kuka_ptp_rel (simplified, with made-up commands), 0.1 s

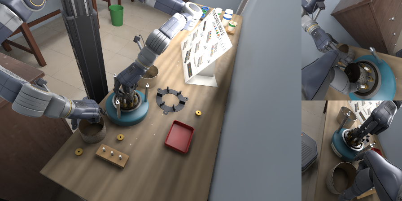R joints 54 67 -84 82 100 -78 -69, 467 -184 99, 0 0 -100, -5 100 0, 72, tips 15 -13 123, 15 106 124, 6 43 74, -10 40 66, -22 39 59. L joints 32 75 -89 93 96 -61 -37, 427 -2 132, 0 0 -100, 5 100 0, 47, tips 15 -15 124, 24 -78 125, 6 -78 125, -10 -40 60, -21 -40 55. Torso joints 588. Base. Camera 847 -221 649, -48 41 -77, 55 83 10

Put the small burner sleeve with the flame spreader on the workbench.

R: GRIP(68.0)
R: SET_thumb({thumb_x 0.0, thumb_y 6.0, thumb_z 1.0})
R: SET_index({index_x 0.1, index_y -5.0, index_z 0.8})
L: PTP_REL {A1 0.00, A2 0.06, A3 0.09, A4 -0.01, A5 0.05, A6 -0.08, A7 0.01}
L: GRIP(32.6)
L: SET_ring({ring_x 0.1, ring_y -0.5, ring_z -1.4})
L: SET_little({little_x -0.2, little_y -0.7, little_z -1.0})
